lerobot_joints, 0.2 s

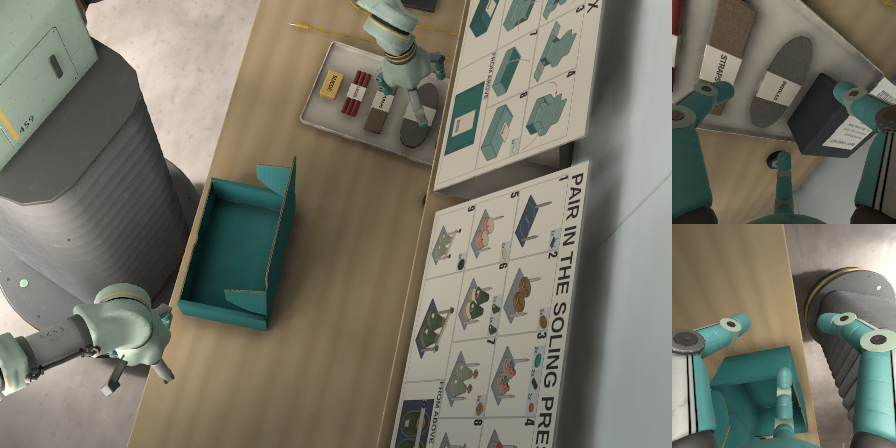R joints 113 41 -125 113 -103 76 65, 456 -215 131, 0 1 -100, -93 37 0, 74, tips 0 -45 147, 39 23 147, -39 23 146. L joints 102 60 -122 86 -115 66 84, 569 475 86, 29 12 -95, 28 94 20, 106, tips 0 61 146, 53 -31 146, -53 -31 147. Torso joints 338. Base. Camera 842 -336 1593, -16 31 -94, 84 54 4
{"right_j1.pos": 112.7, "right_j2.pos": 41.1, "right_j3.pos": -124.9, "right_j4.pos": 113.3, "right_j5.pos": -102.8, "right_j6.pos": 76.5, "right_j7.pos": 65.1, "right_grip.pos": 52, "right_thumb_x.pos": 0.0, "right_thumb_y.pos": -45.1, "right_thumb_z.pos": 146.9, "right_index_x.pos": 39.1, "right_index_y.pos": 22.6, "right_index_z.pos": 146.7, "right_middle_x.pos": -39.3, "right_middle_y.pos": 22.7, "right_middle_z.pos": 146.3, "left_j1.pos": 102.1, "left_j2.pos": 59.7, "left_j3.pos": -122.4, "left_j4.pos": 85.6, "left_j5.pos": -115.1, "left_j6.pos": 66.3, "left_j7.pos": 83.8, "left_grip.pos": 75, "left_thumb_x.pos": 0.0, "left_thumb_y.pos": 61.2, "left_thumb_z.pos": 146.4, "left_index_x.pos": 53.3, "left_index_y.pos": -30.8, "left_index_z.pos": 146.4, "left_middle_x.pos": -52.8, "left_middle_y.pos": -30.5, "left_middle_z.pos": 146.7, "t1.pos": 338.5, "forward.pos": 0.0, "left.pos": 0.0, "turn_left.pos": 0.0}

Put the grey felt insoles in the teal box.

{"right_j1.pos": 112.7, "right_j2.pos": 41.1, "right_j3.pos": -124.9, "right_j4.pos": 113.2, "right_j5.pos": -102.7, "right_j6.pos": 76.5, "right_j7.pos": 65.1, "right_grip.pos": 52, "right_thumb_x.pos": 0.0, "right_thumb_y.pos": -45.0, "right_thumb_z.pos": 146.9, "right_index_x.pos": 39.7, "right_index_y.pos": 23.0, "right_index_z.pos": 146.4, "right_middle_x.pos": -39.5, "right_middle_y.pos": 23.1, "right_middle_z.pos": 146.4, "left_j1.pos": 99.2, "left_j2.pos": 56.4, "left_j3.pos": -121.6, "left_j4.pos": 78.8, "left_j5.pos": -109.1, "left_j6.pos": 67.4, "left_j7.pos": 78.8, "left_grip.pos": 75, "left_thumb_x.pos": 0.0, "left_thumb_y.pos": 61.7, "left_thumb_z.pos": 146.0, "left_index_x.pos": 53.0, "left_index_y.pos": -30.8, "left_index_z.pos": 146.2, "left_middle_x.pos": -52.8, "left_middle_y.pos": -30.3, "left_middle_z.pos": 146.5, "t1.pos": 338.5, "forward.pos": 0.0, "left.pos": 0.0, "turn_left.pos": 0.0}
